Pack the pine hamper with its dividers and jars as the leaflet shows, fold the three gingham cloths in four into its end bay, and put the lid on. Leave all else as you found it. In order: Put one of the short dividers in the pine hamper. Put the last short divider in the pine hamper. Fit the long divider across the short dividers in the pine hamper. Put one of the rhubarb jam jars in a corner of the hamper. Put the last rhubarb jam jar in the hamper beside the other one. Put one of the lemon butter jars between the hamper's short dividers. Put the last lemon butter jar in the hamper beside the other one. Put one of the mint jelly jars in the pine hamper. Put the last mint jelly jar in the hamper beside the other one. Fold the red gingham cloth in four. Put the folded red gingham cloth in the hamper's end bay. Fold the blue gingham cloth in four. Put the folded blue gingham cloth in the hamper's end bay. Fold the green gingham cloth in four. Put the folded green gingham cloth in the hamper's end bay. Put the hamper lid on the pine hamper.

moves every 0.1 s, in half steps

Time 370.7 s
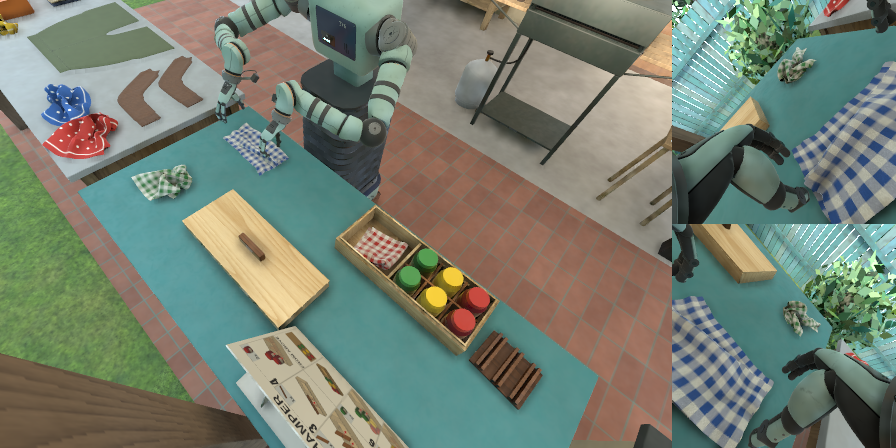C557 R416692495511599511433516427075t513495604i518583605m503583605e402658577 L455699458504600505568493573040t513487605i518435605m503434605e539666449

L505528509493500507500t500497500i500504500m500503500
L505526509493500507500t499500500m500501500
L505526507493500507500t500495499i500505499m500502499
L505522507495500505500t500499500i500501500m500501500
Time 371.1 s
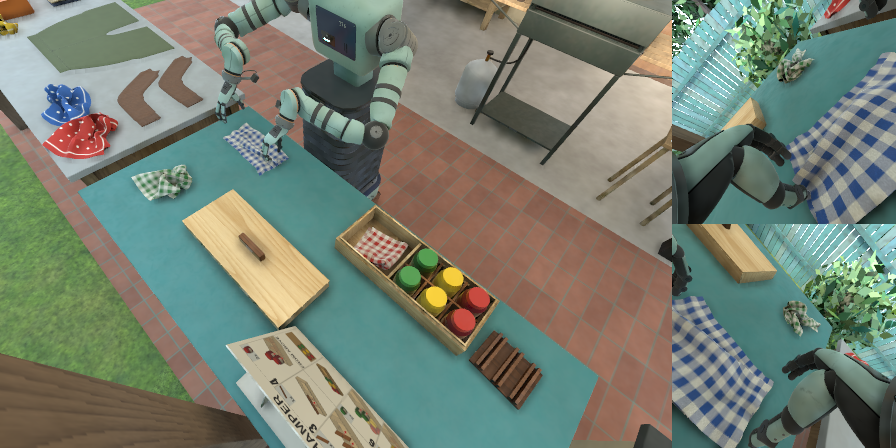C557 R416692495511599511433516427075t513495604i518583605m503583605e402658577 L455705459500600500568500573034t513484604i518439605m503437605e542671451

L505520507496500503500t500495500i500503500m500502500
L503516506t500500501i500498500m500500501
L505516505
L505516505t500502500i500498500m500499500
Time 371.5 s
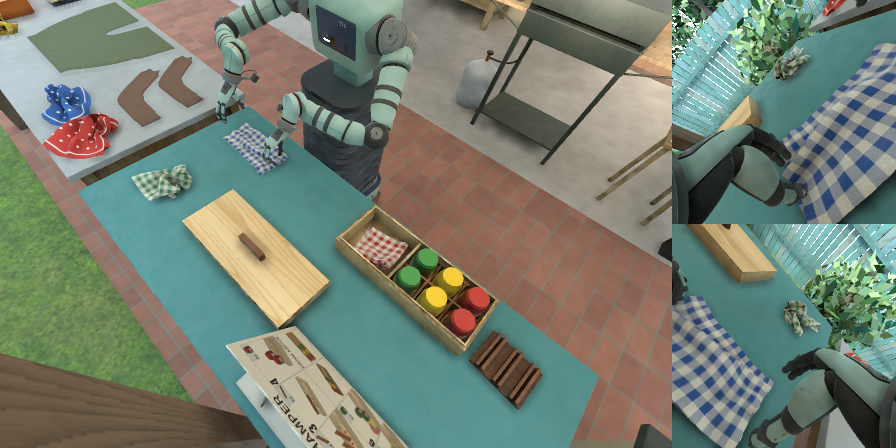C557 R416692495511599511433516427075t513495604i518583605m503583605e402658577 L456710460499600499568502573034t513484605i518438605m503437606e543673452

L505514503
L505512503
L505510503
L503506504e500498498
